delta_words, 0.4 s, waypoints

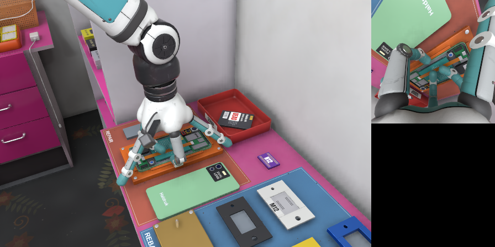R -62 470 493, 2 100 -4, -40 5 92, 25, tips 0 -21 132, 112 -36 130, 13 16 131, -12 16 131, -113 -37 129. Base. Camera 491, -4 62 79, 100 7 0

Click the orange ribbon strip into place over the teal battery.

R right 1 up 4 near 2 tipnear 1 open 39t500485505i502499498m513522509r484520508l500500500
